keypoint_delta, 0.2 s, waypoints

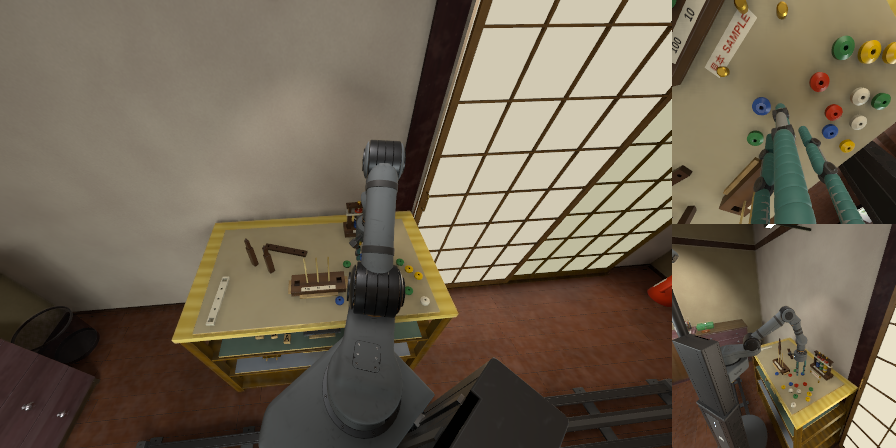R 123 798 618, 0 100 0, 100 0 -3, 48. Base. Camera 867, 0 70 71, 100 0 0

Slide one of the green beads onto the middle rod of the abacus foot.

R496512501500500502500500498
